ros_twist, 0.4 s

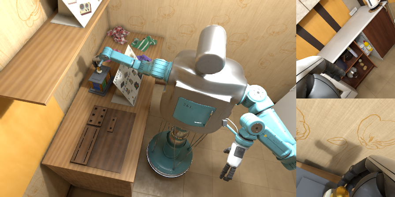R -143 -748 207, 0 0 -100, -30 -95 0, 23, tips 14 27 124, 24 64 126, 6 65 125. L 376 172 473, 0 0 -100, -100 0 0, 96, tips 15 12 123, 21 -106 124, 4 -106 125. Base. Camera 722 -114 1271, -56 -14 -82, -33 94 7

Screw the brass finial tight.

right_twist: {linear: {x: -0.004, y: 0.002, z: 0.000}, angular: {x: 0.00, y: 0.01, z: -1.82}}
right_gripper: {position: 0.008}
right_thumb: {thumb_x: 0.000, thumb_y: 0.000, thumb_z: 0.000}
right_index: {index_x: 0.000, index_y: 0.000, index_z: 0.000}
right_middle: {middle_x: 0.000, middle_y: 0.000, middle_z: 0.000}
left_twist: {linear: {x: 0.000, y: 0.000, z: 0.000}, angular: {x: 0.00, y: 0.00, z: 0.00}}
left_gripper: {position: 0.096}
left_thumb: {thumb_x: 0.000, thumb_y: 0.000, thumb_z: 0.000}
left_index: {index_x: 0.000, index_y: 0.000, index_z: 0.000}
left_middle: {middle_x: 0.000, middle_y: 0.000, middle_z: 0.000}
cmd_vel: {linear: {x: 0.000, y: 0.000}, angular: {z: 0.000}}
